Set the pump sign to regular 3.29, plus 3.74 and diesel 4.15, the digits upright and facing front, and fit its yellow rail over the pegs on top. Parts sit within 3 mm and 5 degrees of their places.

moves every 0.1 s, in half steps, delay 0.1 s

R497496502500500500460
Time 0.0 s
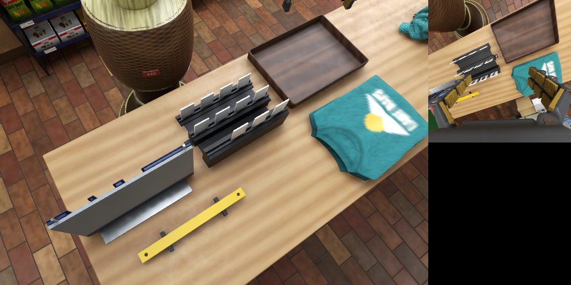C567 R561615381500600500598500522132e473509425

R492502499500496500460
R485512493500492500460
R471530484500482500500
R455546473500468500500
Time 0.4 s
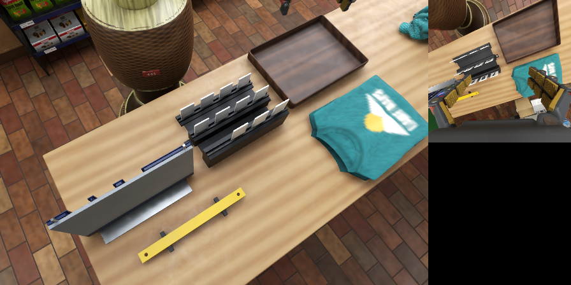C567 R559618380500600500596500528129e472509425

R441560464500452500460
R435566458499438498460
R432568458499430498460
R434564461498426501460
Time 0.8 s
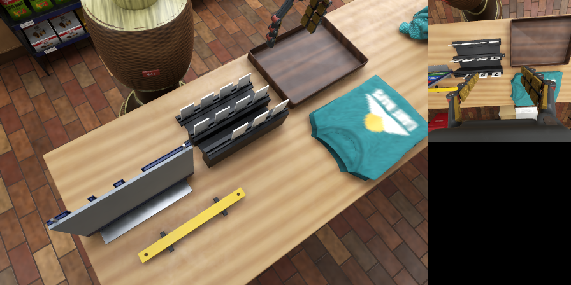C567 R547631371500600501577499563096e470510422

R438560463498426501460
R443558463497428500460
R441558464499428498460
R441556464500426500464
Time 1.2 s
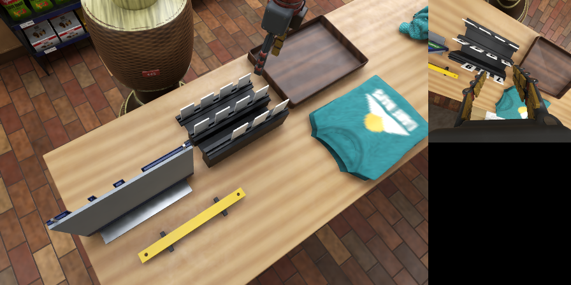C567 R535644363501600501536499593059e470512417

R441558464498426501500
R443562463497426500500
R441570464497428500500
R438576463498428501500
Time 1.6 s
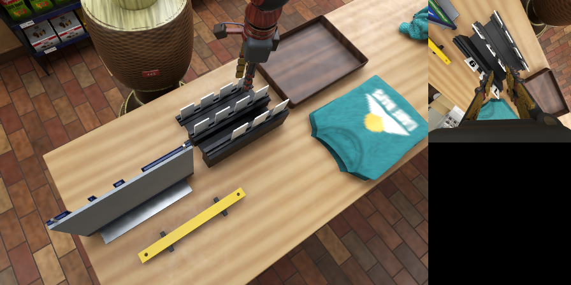C567 R524658356501600501485499599032e471515410

R444584467498432501500
R454590471497442500500
R470586482497460500500
R488570494
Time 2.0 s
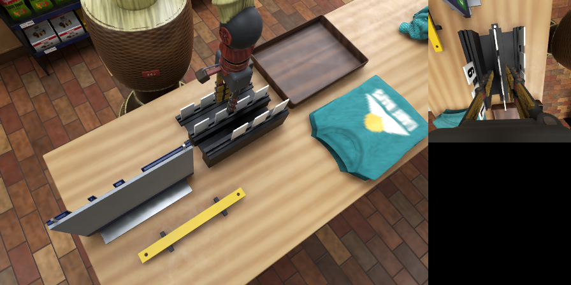C567 R514676350500600501447499585032e475523399

R497544500
R498524504
R497508502
R497502502500500500500
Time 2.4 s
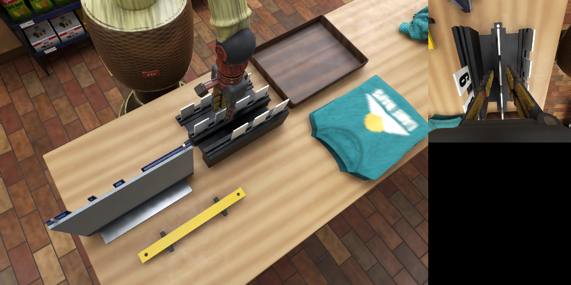C567 R514683350500600500446500584032e478526395

hold
hold
hold
hold
R497494502
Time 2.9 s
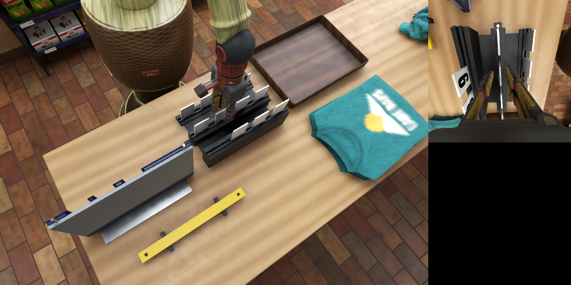C567 R514683350500600500446499584032e478526395

hold
R497494502
hold
hold
hold
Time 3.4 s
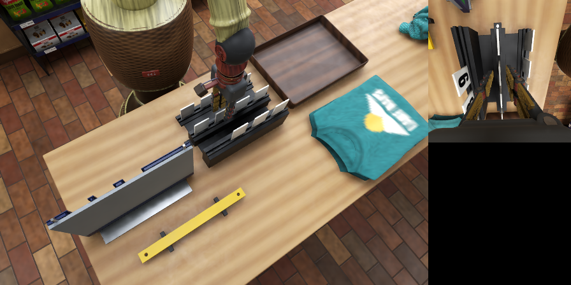C567 R514683350500600500446499584032e478526395

R498498501500500500468
hold
hold
R497496502
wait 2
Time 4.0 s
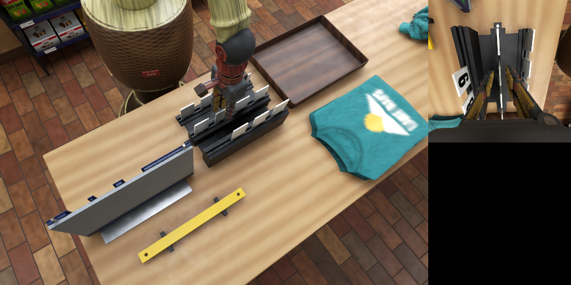C567 R514683350500600500446499584024e478526395

hold
hold
hold
hold
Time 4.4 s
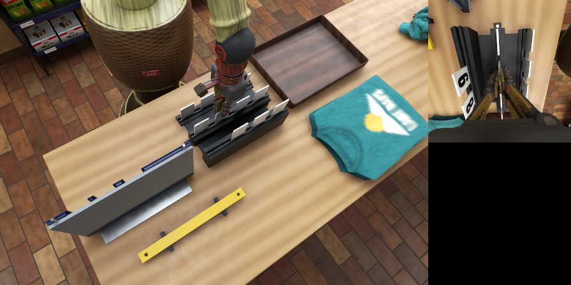C567 R514683350500600500446499584003e478526395

hold
hold
R498484501
R498470501
R494444499
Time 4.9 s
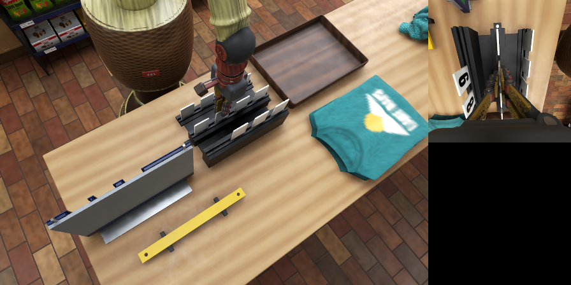C567 R514680350500600500446499584003e477525396

R491426494
R481408481
R470402470
R458404456
